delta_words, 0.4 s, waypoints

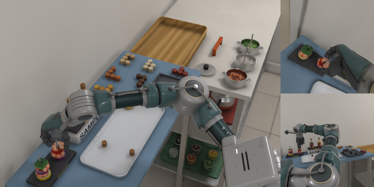R -260 885 786, -1 100 0, -91 -1 42, 41, tips 14 17 124, 24 73 126, 6 73 125, -10 42 59, -22 41 53. Base. Camera 957, 0 65 76, 100 0 0

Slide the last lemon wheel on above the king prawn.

R right 31 up 57 away 19 cw 9 open 7t500498500i500506500m500505500r500500502l500500502 B500500500
